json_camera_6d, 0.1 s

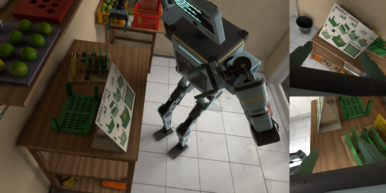R -178 -430 1437, -14 99 -1, -99 -14 -2, 93. L 213 -51 979, -85 37 38, -19 -88 43, 110. Base. Camera 1145, 10 -63 -77
{"right": {"position": [-0.178, -0.430, 1.437], "rotation": [0.025, -0.010, -1.000, -0.990, -0.141, -0.023], "gripper": 0.093}, "left": {"position": [0.213, -0.051, 0.979], "rotation": [-0.494, -0.296, -0.818, -0.188, -0.882, 0.432], "gripper": 0.110}, "base": [0.000, 0.000, 0.000]}

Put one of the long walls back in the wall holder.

{"right": {"position": [-0.205, -0.414, 1.469], "rotation": [0.063, -0.006, -0.998, -0.994, -0.094, -0.062], "gripper": 0.053}, "left": {"position": [0.213, -0.051, 0.979], "rotation": [-0.494, -0.296, -0.817, -0.188, -0.882, 0.433], "gripper": 0.110}, "base": [0.000, 0.000, 0.000]}
